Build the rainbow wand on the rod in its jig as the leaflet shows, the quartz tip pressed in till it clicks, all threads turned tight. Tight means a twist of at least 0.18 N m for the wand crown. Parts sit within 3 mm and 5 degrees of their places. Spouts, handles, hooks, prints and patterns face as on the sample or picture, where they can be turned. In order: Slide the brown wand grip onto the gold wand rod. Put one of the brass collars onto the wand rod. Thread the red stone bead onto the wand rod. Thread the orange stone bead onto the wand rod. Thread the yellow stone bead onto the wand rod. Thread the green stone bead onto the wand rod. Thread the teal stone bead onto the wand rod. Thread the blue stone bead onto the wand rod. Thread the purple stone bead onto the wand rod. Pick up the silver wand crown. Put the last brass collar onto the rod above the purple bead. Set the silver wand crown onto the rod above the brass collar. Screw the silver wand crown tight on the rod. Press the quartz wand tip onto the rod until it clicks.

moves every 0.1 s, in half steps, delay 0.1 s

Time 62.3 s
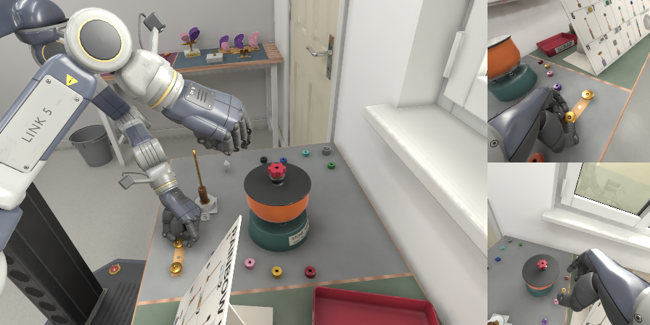C535 R489563359505594534599500486029t515517624i515577626m506543574r490540566l478539560e416559296 L450642372483593466411500546012t518473607i517435608m506456570r490460562l479461556e400606472

Lm500500497r500500497l501499498
Lm500500497r500500497l500500498
hold
Lm500500497r500499497l500500498
hold
L498496501
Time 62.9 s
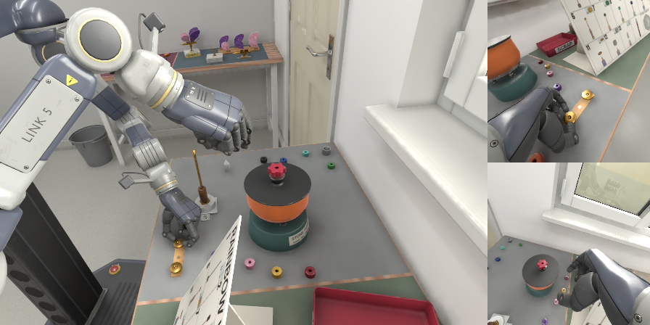C535 R489563359505594534599500486029t515517624i515577626m506543574r490540566l478539560e416559296 L450642372483593466411500546012t518473607i517435608m506456566r491460558l479460553e400606472

L498480501m500499498r499499499l500499499e515494503
L499458503
L501438506
L503422510m500499499r500498499l500499499
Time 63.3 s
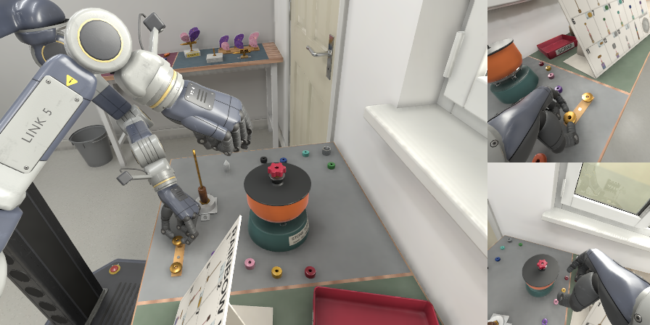C535 R489563359505594534599500486029t515517624i515577626m506543574r490540566l478539560e416559296 L450636372483593466411500546012t518473607i517436608m506455563r490459557l479459551e404605473

L505412513e542478507
L505406518e549470508
L505404518e554466508
L505404518e556464504
